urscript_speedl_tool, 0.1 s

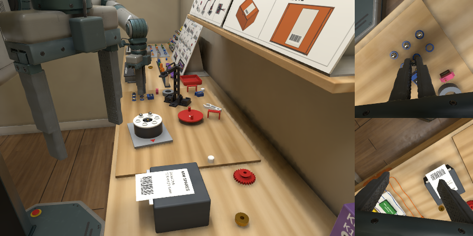R -131 187 308, 0 100 0, 51 0 86, 97. L -155 395 979, 0 100 0, 35 0 94, 10. Camera 433, 0 47 88, 100 0 0

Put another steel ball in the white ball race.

speedl(in_tool([0.004, -0.003, -0.001, 0.00, 0.00, 0.00]), a=5) # right
rq_move(62) # right
speedl(in_tool([-0.129, -0.154, -0.057, -0.02, 0.06, 0.18]), a=5) # left
rq_move(240) # left
